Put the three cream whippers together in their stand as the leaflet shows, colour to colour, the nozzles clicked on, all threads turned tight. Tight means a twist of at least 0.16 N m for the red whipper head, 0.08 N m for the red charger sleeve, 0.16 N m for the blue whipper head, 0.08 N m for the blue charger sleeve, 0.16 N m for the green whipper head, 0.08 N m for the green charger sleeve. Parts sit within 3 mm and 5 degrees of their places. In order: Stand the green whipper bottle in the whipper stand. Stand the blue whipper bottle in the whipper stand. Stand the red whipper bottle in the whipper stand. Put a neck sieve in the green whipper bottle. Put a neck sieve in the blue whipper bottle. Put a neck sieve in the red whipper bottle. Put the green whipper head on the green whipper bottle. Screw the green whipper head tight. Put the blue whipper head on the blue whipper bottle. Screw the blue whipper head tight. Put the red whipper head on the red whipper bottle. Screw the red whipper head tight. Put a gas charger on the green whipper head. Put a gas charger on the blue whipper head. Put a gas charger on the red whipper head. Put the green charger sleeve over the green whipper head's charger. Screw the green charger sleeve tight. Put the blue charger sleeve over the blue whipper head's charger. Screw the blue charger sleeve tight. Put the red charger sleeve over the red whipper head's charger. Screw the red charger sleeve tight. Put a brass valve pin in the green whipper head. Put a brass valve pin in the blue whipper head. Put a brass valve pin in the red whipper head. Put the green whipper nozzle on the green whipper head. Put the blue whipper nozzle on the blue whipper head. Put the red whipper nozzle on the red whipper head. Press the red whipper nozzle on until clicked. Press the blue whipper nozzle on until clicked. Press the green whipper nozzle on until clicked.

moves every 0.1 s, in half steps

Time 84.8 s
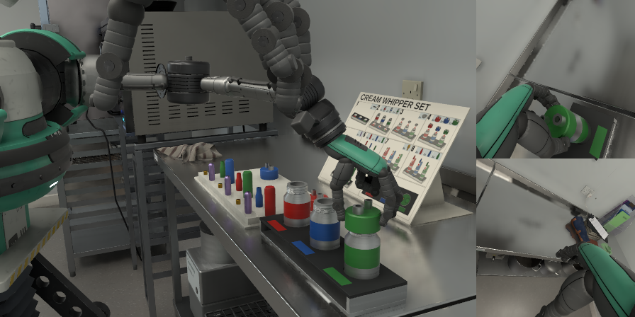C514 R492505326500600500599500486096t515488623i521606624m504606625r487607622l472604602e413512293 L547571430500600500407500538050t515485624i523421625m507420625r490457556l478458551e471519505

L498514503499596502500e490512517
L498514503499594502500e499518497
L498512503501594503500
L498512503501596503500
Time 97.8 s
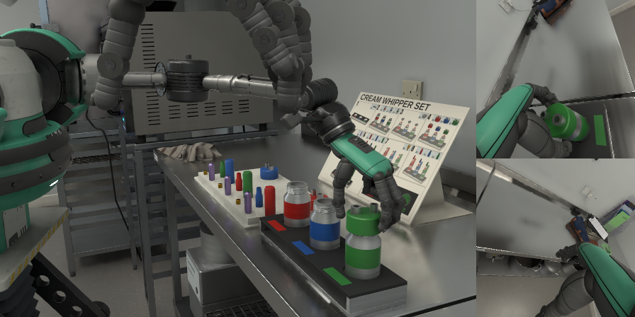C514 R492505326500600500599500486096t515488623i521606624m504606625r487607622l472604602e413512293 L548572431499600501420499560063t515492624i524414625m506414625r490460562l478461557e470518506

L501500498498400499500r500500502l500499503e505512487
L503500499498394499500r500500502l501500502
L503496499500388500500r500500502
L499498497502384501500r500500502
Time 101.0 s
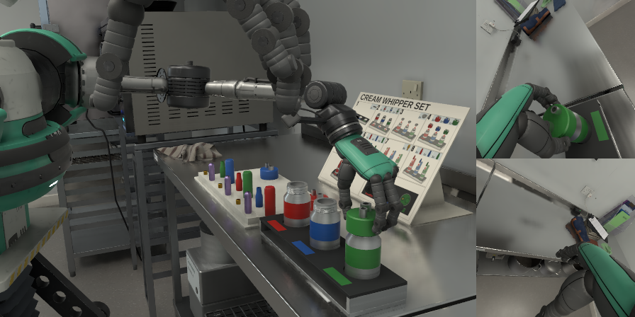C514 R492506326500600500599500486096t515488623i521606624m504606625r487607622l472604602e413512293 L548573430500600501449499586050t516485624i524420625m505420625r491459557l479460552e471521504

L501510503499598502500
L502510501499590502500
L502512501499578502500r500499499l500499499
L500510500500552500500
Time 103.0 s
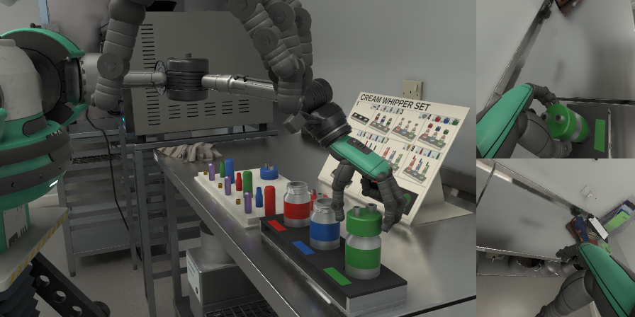C514 R492505326500600500599500486096t515488623i521606624m504606625r487607622l472604602e413512293 L548573431499600500411500547063t515492624i523414625m506414625r490460564l478461558e470517506

L500500500499396502500r500500502
L500500500500390500500
L501498498503386499500e525490422
L501498498502384501500
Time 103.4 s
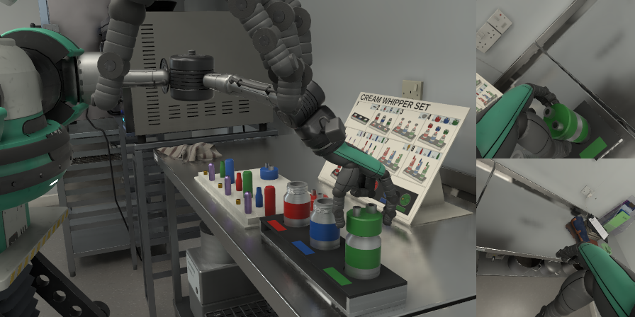C514 R492506326500600500599500486096t515488623i521606624m504606625r487607622l472604602e412511293 L548573431500600499403500474063t515492624i523414625m506414625r490460565l479461559e474516497

L501498498502382501500r500500501
L501498498502384501500
L497500498502400501500e504506381
L497502498501420503500
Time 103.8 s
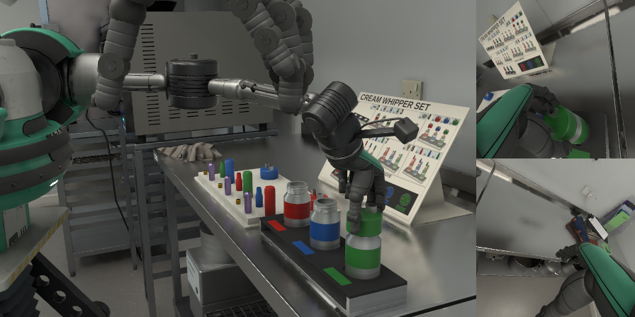C514 R492505326500600500599500486096t515488623i521606624m504606625r487607622l472604602e413511293 L549572430501600500445500416063t515492624i523414625m506414625r490460566l479460560e477517475

L496500500501450503500
hold
hold
hold
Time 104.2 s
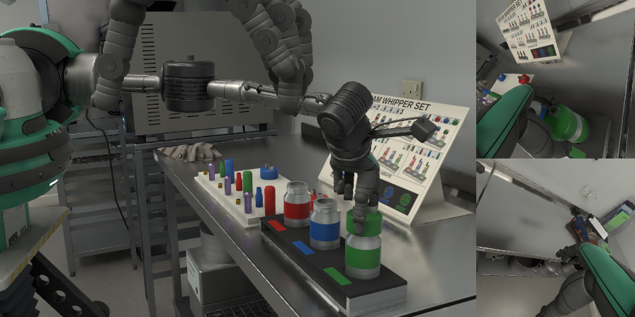C514 R492506326500600500599500486096t515488623i521606624m504606625r487607622l472604602e412511293 L548572430500600500459500409063t515492624i523414625m506414625r490460566l479460560e476517466

hold
L501498498t500495500i500505500m500505500
L502498497503500499500
Li500505500m500505500
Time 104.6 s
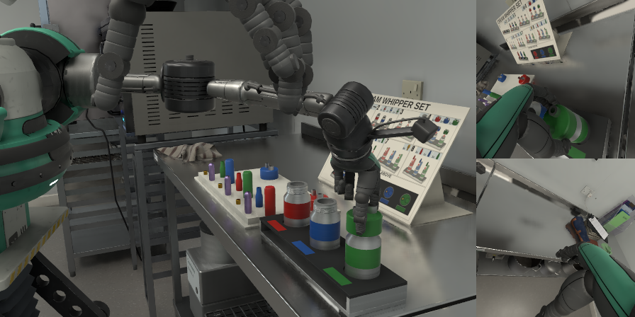C514 R492506326500600500599500486096t515488623i521606624m504606625r487607622l472604602e412511293 L549572430501600501459501409055t515488624i523418625m506418625r490460566l479460560e476517465

L500498500500504500500t500496500i500505500m500505500
L500502500500522500500t500499500i500501500m500501500
L500504500500546500500t501489499i500505500m500505499r500500498l500500499
L499508502500578500500t501478497i499510499m500509498r500500497l500500497e506494600
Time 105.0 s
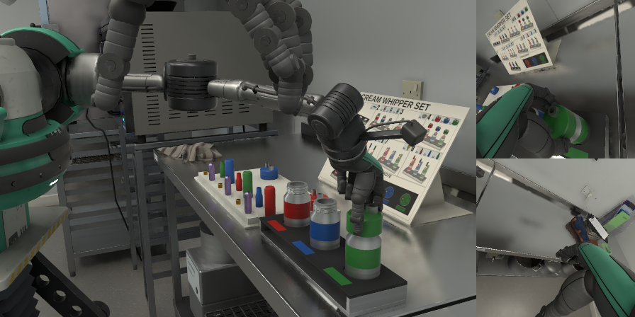C514 R492506326500600500599500486096t515488623i521606624m504606625r487607622l472604602e412511293 L549573430501600501441501419052t515487624i524419626m506420625r490460565l479460559e476517471

L499510502497600501500t502471494i499514498m500513497e500490619
L498510503499612502500m500513497r500500497e490492620
L499508502499614502500t502470494i499516498m500515497r500500497l501500498e480498610
L499508502500616500500t502471494l501499498e476504597
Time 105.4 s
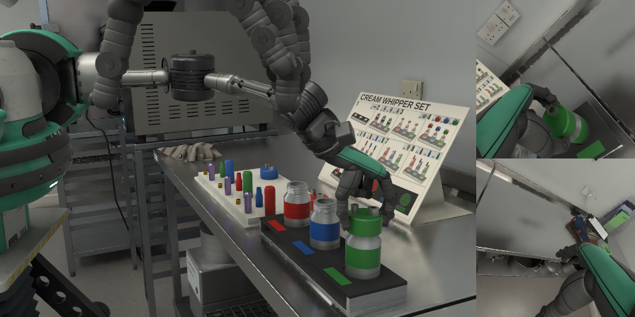C514 R492505326500600500599500486096t515488623i521606624m504606625r487607622l472604602e413512293 L548573430500600500401500483050t515486624i524420625m506420625r491460562l479460556e475515493

L499508502499614502500r500500497l501499498e474508579
L499508502499606502500l500500498e481512556
L501508503497598501500r499500497l500500498e488508534
L501508503497594501500e493516517
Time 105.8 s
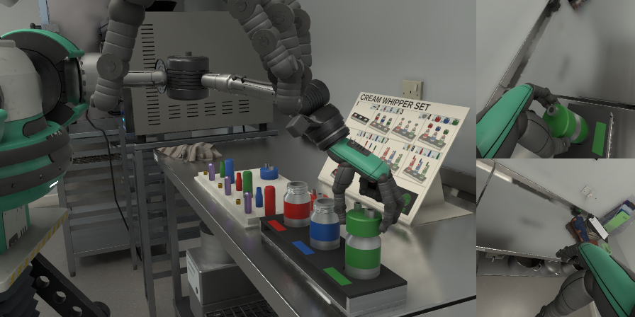C514 R492506326500600500599500486096t515488623i521606624m504606625r487607622l472604602e413512293 L548573430500600500415500552050t515485624i524420626m506420625r490460559l479460553e471516506

L501508503500590500500t501471493r500499498l500499498
L501508503500588500500
L502508501499592502500
L503508502501598503500r499499499l500499499
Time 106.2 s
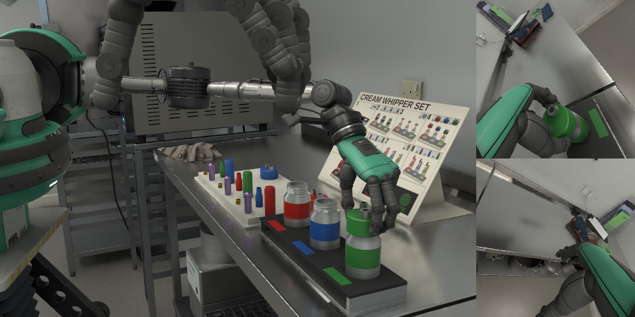C514 R492505326500600500599500486096t515488623i521606624m504606625r487607622l472604602e413512293 L548573430500600500461500592050t515485624i524420626m506420625r491459557l479459552e472522502

L503508502499592502500
L502508501499578502500
L500508500499556502500r500499499
L500508500502530501500
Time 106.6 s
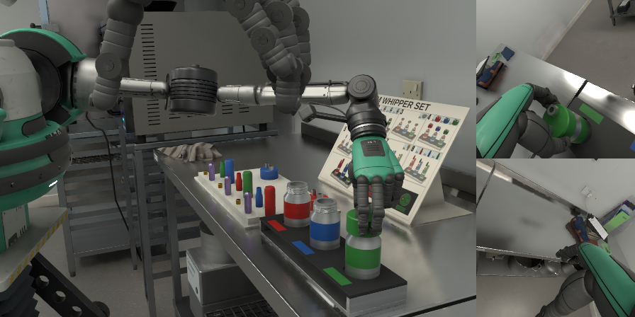C514 R492505326500600500599500486096t515488623i521606624m504606625r487607622l472604602e413512293 L549573430500600500508500600050t516486624i524421626m506421625r490458556l478458551e476523483

hold
hold
L499506502t500476495i498512498m500512497r500499500
Lt500491499i499505499m500505499
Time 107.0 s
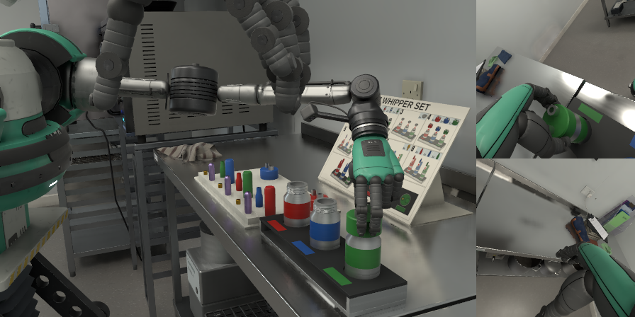C514 R492505326500600500599500486096t515488623i521606624m504606625r487607622l472604602e413512293 L549573430501600500510500600050t516486624i524420626m506421625r490457556l478458551e476522480

Lt500501500i500499500m500499500r500501500
L502504501501496503500t500501500r500501500
L501498503501478503500t500501500i500498500m500498500
L501494503502454501500t500502500i500498500m500498500e491502582
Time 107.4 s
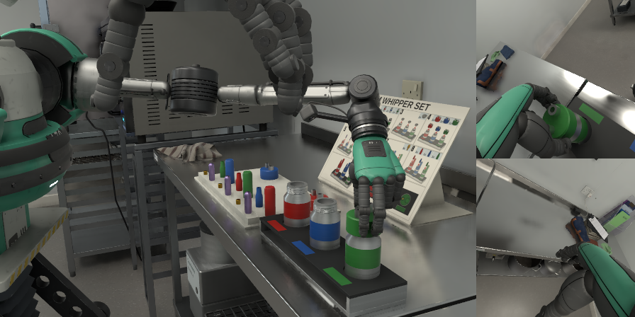C514 R492506325500600500599500486096t515488623i521606624m504606625r487607622l472604602e413512293 L549573430500600501501499600055t516488624i524418625m506419625r490458556l478458551e476522483

L498492503502428501500t500505500i500495500m500495500r500500501l500500501
L495496502500408500500i500495500m500495500r500500503l501502503
L496498500498402499500t499503500i499497500r500501504l500501503
L496498495497404498500t499500500i499500500m501500500r500501507l501502505
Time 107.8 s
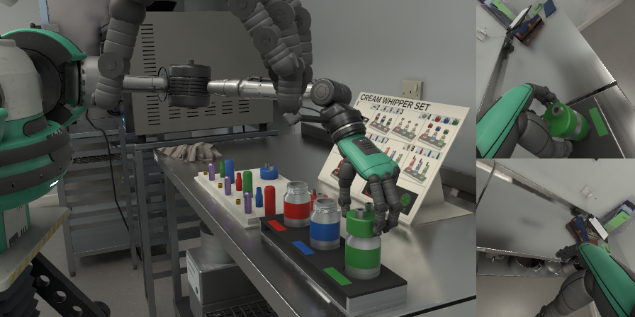C514 R492505326500600500599500486096t515488623i521606624m504606625r487607622l472604602e413512293 L548573431499600501443499582064t516493624i524413626m506414625r490459560l478459554e472521503

L498498495497408501500m500501500l500501503
L497500496499408502500r500501504l500500503e498480508
L498500499500408500500i500501500r500500502l500500502e502508492
L500498500500400500500r500500502
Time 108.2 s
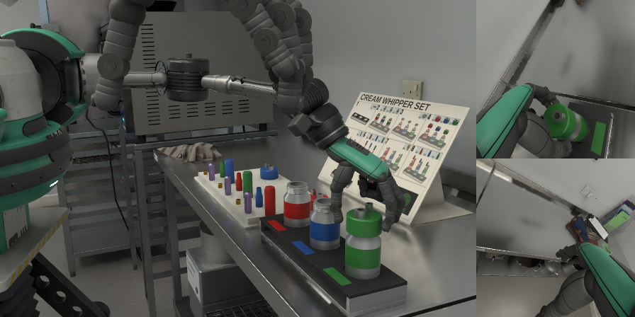C514 R492505326500600500599500486096t515488623i521606624m504606625r487607622l472604602e413512293 L548573431499600500406499533062t515492624i524414626m506414625r490460565l478460558e471517506

L501498498500390500500
L501500498500384500500l500500501
L501500498500384500500e527496407
L501500498502384501500
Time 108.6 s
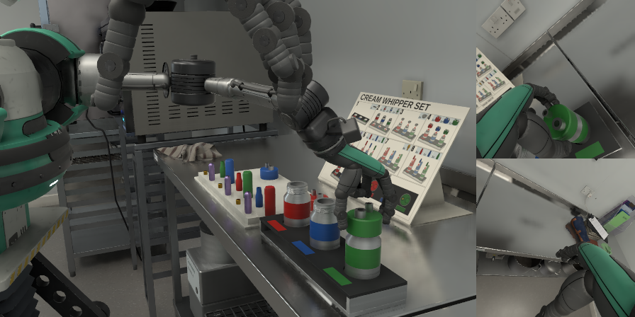C514 R492506326500600500599500486096t515488623i521606624m504606625r487607622l472604602e413512293 L548573431500600498410499457062t515492624i524415626m506414625r490459566l478460559e475518493

L499500497502384501500e516494376
L497500498502398501500l501501501
L498498499502416501500
L496498500501448503500
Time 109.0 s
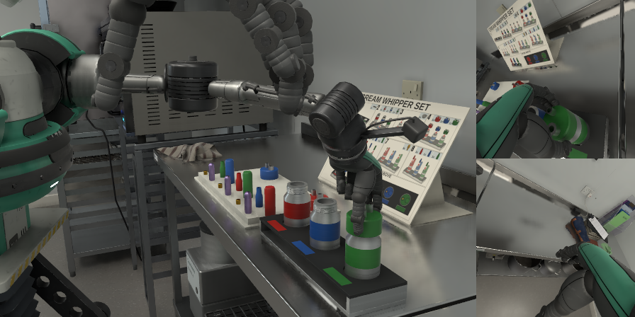C514 R492506326500600500599500486096t515488623i521606624m504606625r487607622l472604602e413512293 L549572430501600499454500411062t515492624i524415626m506414625r490460566l479461560e476518471

L496500500501478503500
hold
hold
hold
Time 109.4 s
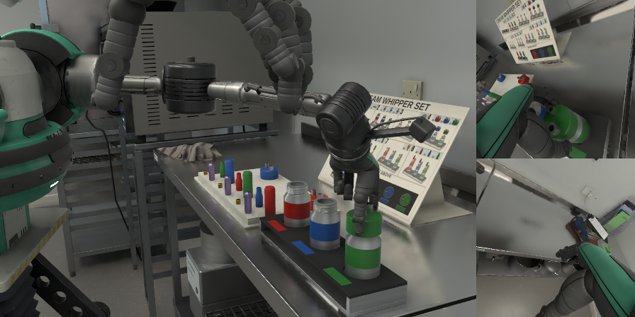C514 R492505326500600500599500486096t515488623i521606624m504606625r487607622l472604602e413512293 L548572430501600500458500409062t515492624i524415626m506414625r490460566l479461560e476518467

L501500498502500501500t500495500i500504500m500504500
L502500497m500505500
Lt500495500i500504500m500505500
L500500500500504500500t500495500i500505500m500505500
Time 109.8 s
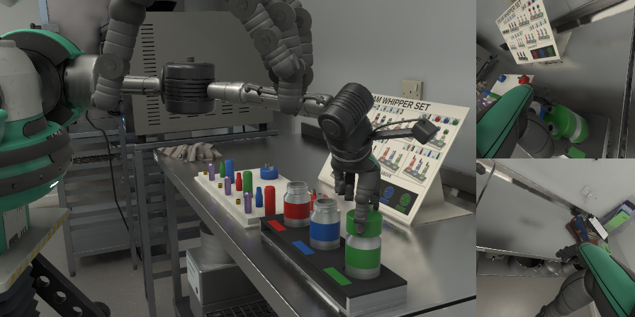C514 R492506326500600500599500486096t515488623i521606624m504606625r487607622l472604602e413512293 L549572430500600500458500409054t515488624i524418626m506419625r490460566l479461560e476518466

L500502500500522500500t500501500i500501500m501500500
L500504500500546500500t500490499i500504499m500504499r500500499l500500499
L500508500500576500500t501479497i499509499m500509498r500500497l500500497e505494594
L499510502500600500500t502470494i499514498m499514497l501500497e498488615
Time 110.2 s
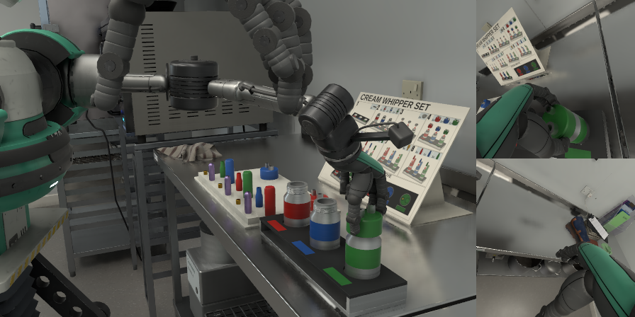C514 R492506326500600500599500486096t515488623i521606624m504606625r487607622l472604602e413512293 L549573430500600501428501431051t515486624i523420625m506420625r490460564l479461558e477518476

L499508502500612500500r500500497e488490619
L499508502499614502500t503471494i499515498m500515497r500500497l501499497e480498610
L499508502499614502500t502471494e475504598
L499508502499614502500r500500497e476508580
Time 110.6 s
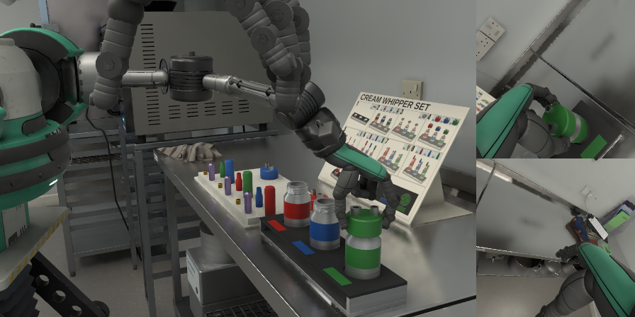C514 R492505326500600500599500486096t515488623i521606624m504606625r487607622l472604602e412511293 L548574430500600501400500503050t516485624i524420625m505420625r490460561l479460555e474516498

L499508502498608499500r500500497l500500498e481510558
L501508503497602501500e487508536
L501508503499596502500r500499497l500500498e491514516
L502508501500594500500
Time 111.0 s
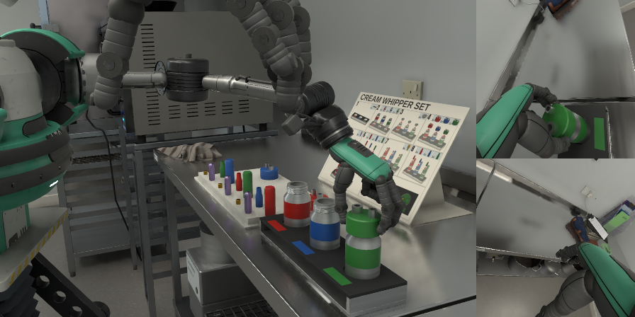C514 R492505326500600500599500486096t515488623i521606624m504606625r487607622l472604602e413512293 L548574430500600501425500566050t515485624i524420625m505420625r491459558l479460553e471518506

L502508501500592500500
L502508501499596502500r499499499l500499499
L503508502499598502500
L503508502499590502500
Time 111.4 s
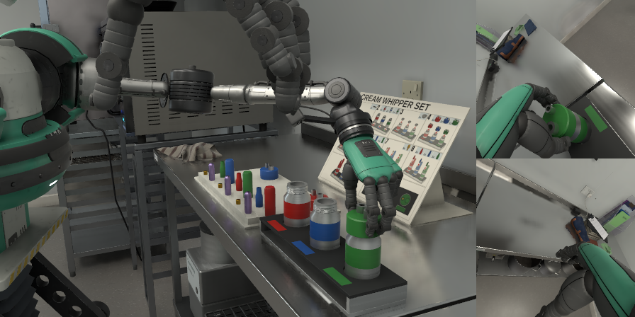C514 R492505326500600500599500486096t515488623i521606624m504606625r487607622l472604602e413512293 L548574430501600500480500598050t517485624i524420625m506421625r490458557l479459551e473524497

L502508501499576502500t500471493r500499499l500499499
L500508500499550502500
L500508500499524502500
hold
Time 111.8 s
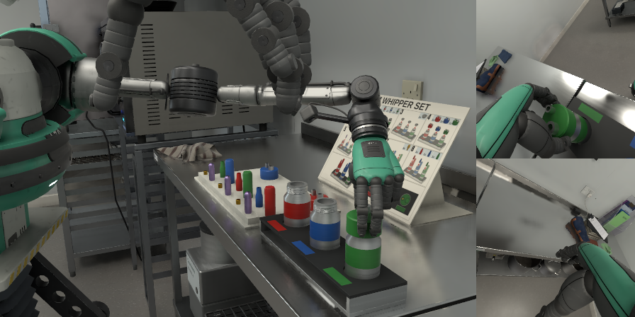C514 R492505326500600500599500486096t515488623i521606624m504606625r487607622l472604602e413511293 L549574431501600500509500600050t517485624i524420625m506421625r490458556l478458551e476522481

hold
hold
L500506500t499481497i499510499m500510498
L500504500t500495500i500502500m500502500
Lt500501500i500499500m500499500
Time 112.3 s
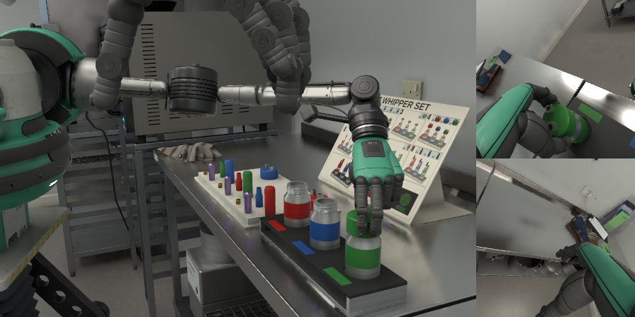C514 R492505326500600500599500486096t515488623i521606624m504606625r487607622l472604602e413512293 L549573430501600500510500600051t516486624i524420625m506420625r490458556l478458551e476522480

L500504500502496501500t500501500i500498500m500498500
L500500500502478501500t500501500i500498500m500498500
L500492500502454501500t500502500i500498500m500498500e492502580
L498492503502428501500t500505500i500495500m500496500r500501502l500501501
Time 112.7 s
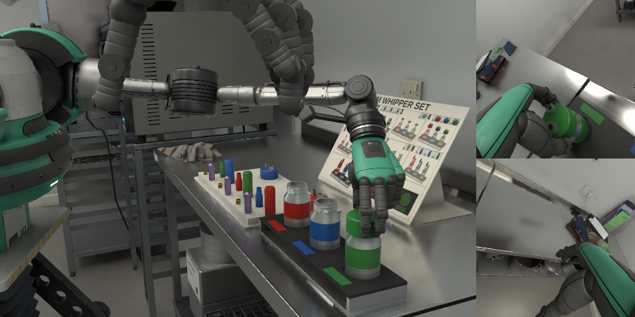C514 R492506326500600500599500486096t515488623i521606624m504606625r487607622l472604602e413512293 L549573430500600501495499600056t516489624i524417625m506418625r490458556l478458551e475523488

L496494503499408502500t499505500i499497500r500503503l500502505
L494496499497402501500t499503500r500502506l500501504
L496498495498404499500t499500500m501499500r500501504l501502504
L497500494498408499500r500500503l501501504
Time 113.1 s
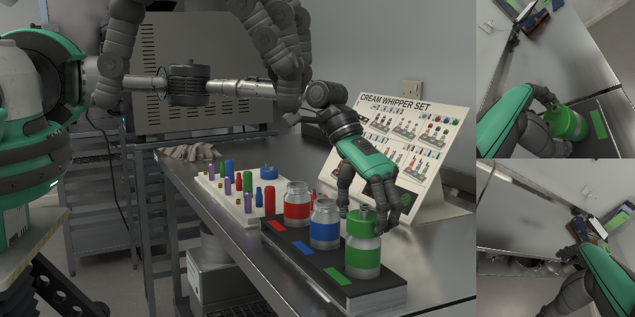C514 R492505326500600500599500486096t515488623i521606624m504606625r487607622l472604602e413512293 L548573431499600501437498577063t516493624i524414625m506415625r490460561l478460555e471520505

L498500495498406499500r500500502l501501504e498494508
L499498497500404500500r500500502l500499503e504510489
L502500501500396500500r500500502l500500502
L502498501500390500500r500500502l500500501
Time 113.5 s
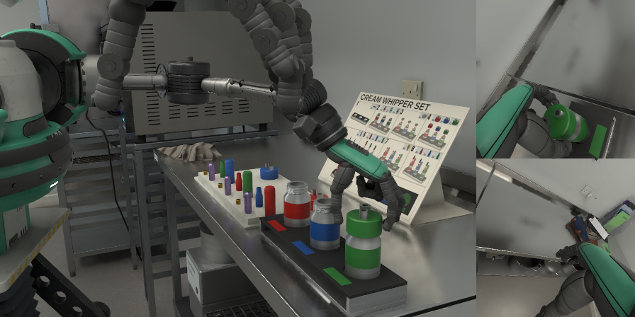C514 R492505326500600500599500486096t515488623i521606624m504606625r487607622l472604602e413512293 L548573430499600500403499522062t515492624i523414625m507415625r490460564l478461559e472519504

L501500498500384500500r500500502
L501498498502384501500r500500502e524496403
L499500497502384501500
L501498498502386501500e514492377
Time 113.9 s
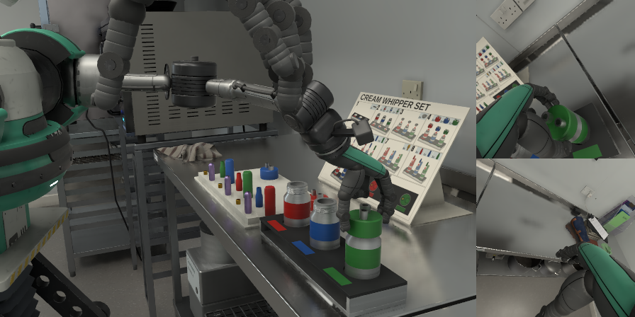C514 R492505326500600500599500486096t515488623i521606624m504606625r487607622l472604602e413511293 L549573430500600499415499447062t515492624i523414625m507414625r490460566l478461559e476519487

L497502498502398501500
L498498499502418501500
L496500500501450503500
hold
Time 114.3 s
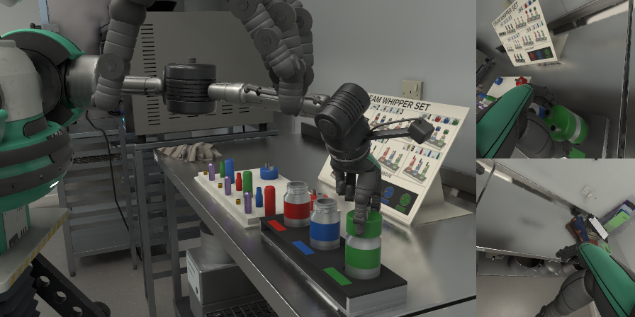C514 R492506326500600500599500486096t515488623i521606624m504606625r487607622l472604602e413512293 L549573430501600499457500410062t515492624i523414625m507414625r490460566l478461559e476519467

hold
hold
hold
Lt500495500i500505500m500505500
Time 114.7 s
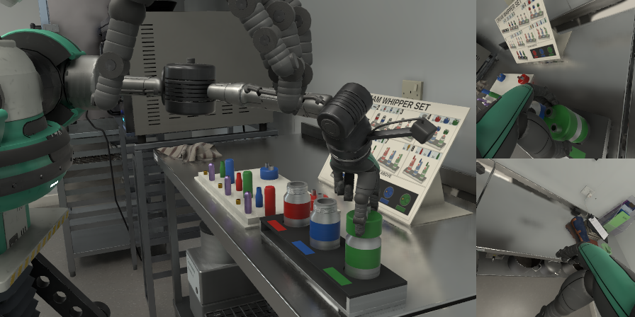C514 R492505326500600500599500486096t515488623i521606624m504606625r487607622l472604602e413512293 L548573430500600500459500409062t515492624i523414625m507414625r490460566l478461559e476519466

L501500498502500501500
Lt500495500i500505500m500505500
L500500500500504500500t500496500i500505500m500505500
L500502500500522500500t500499500i500501500m500501500
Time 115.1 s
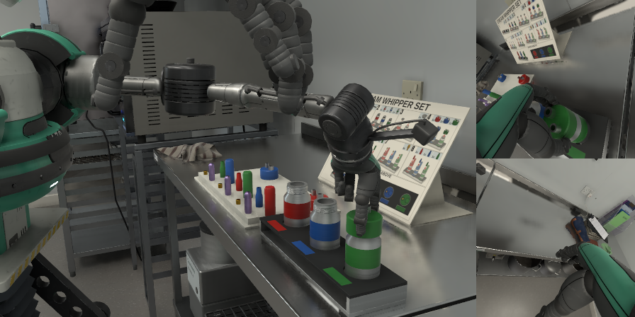C514 R492506326500600500599500486096t515488623i521606624m504606625r487607622l472604602e413512293 L549573430500600500458500409054t515488624i524419625m506419625r490460566l478461559e476519466

L500506500500548500500t500489499i500505500m500505499r500499499l500500499e505494565
L500508500500580500500t501478497i499510499m500509498r500500497l501500497
L499510502500602500500t502471494i499514498m500513497
L497510501500614500500m500513497r500500497l501499497e486496623
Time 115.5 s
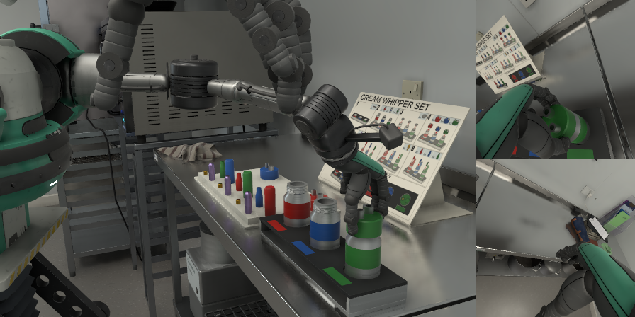C514 R492505326500600500599500486096t515488623i521606624m504606625r487607622l472604602e413512293 L548574430500600501420501439051t515486624i524420625m506420625r490460564l479461557e476518483

L499508502499618502500t502471494i499516498m500515497r500500497l501499497e482498611
L499508502499620502500r500500497e474502600
L499508502497616501500r500500497l500500498e477510579
L499508502497600501500r500500497l500500498e479510555
